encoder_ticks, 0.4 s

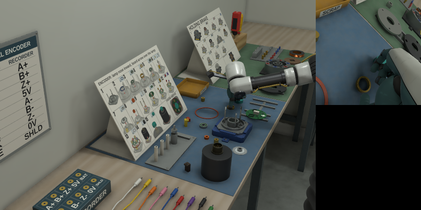R joints -8 49 80 14 -85 109, 270 -649 13, 0 0 -100, -34 -94 0, 28, tips 16 17 107, 16 76 108, 6 43 74, -10 40 66, -21 39 60. Torso joints 453. Base. Camera 627 846 797, -3 -89 -46, -100 3 0
1952,2601,2959,2205,1077,3286,28,16,17,107,16,76,108,6,43,74,-10,40,66,-21,39,60,453,0,0,2048

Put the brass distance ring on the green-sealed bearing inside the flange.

1976,2565,2912,2167,1105,3271,28,16,17,107,16,77,108,6,44,75,-10,40,66,-21,39,60,453,0,0,2048
